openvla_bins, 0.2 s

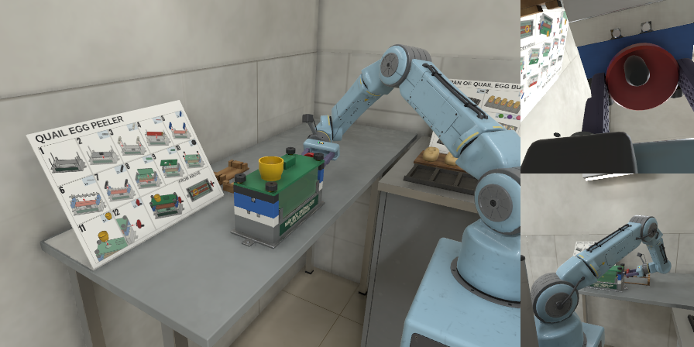R 122 -38 1068, -54 55 -64, 83 21 -52, 56. Base. Camera 474, 0 -93 -38

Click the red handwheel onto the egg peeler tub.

128 128 128 128 128 128 235 128 128 128
